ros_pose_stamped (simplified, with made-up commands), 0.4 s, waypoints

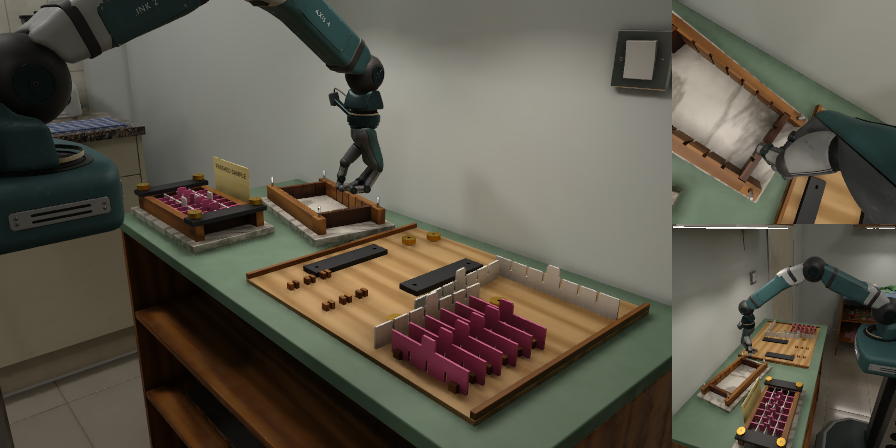R 637 75 922, -59 18 -79, 75 -24 -61, 0, tips 47 48 118, 21 43 118, 5 40 110. Base. Camera -95 -826 1254, 58 74 -33, 78 -62 -1
pose: {position: {x: 0.6374, y: 0.0754, z: 0.9217}, orientation: {x: -0.764, y: -0.558, z: 0.194, w: 0.260}}
gripper: {position: 0.0000}
thumb: {thumb_x: 0.0473, thumb_y: 0.0484, thumb_z: 0.1177}
index: {index_x: 0.0205, index_y: 0.0432, index_z: 0.1180}
middle: {middle_x: 0.0053, middle_y: 0.0400, middle_z: 0.1095}
base: {forward: 0.0000, left: 0.0000, turn_left: 0.000}

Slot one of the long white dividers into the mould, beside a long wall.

pose: {position: {x: 0.6581, y: -0.0710, z: 0.9348}, orientation: {x: -0.880, y: -0.372, z: 0.100, w: 0.279}}
index: {index_x: 0.0205, index_y: 0.0434, index_z: 0.1181}
middle: {middle_x: 0.0049, middle_y: 0.0396, middle_z: 0.1099}
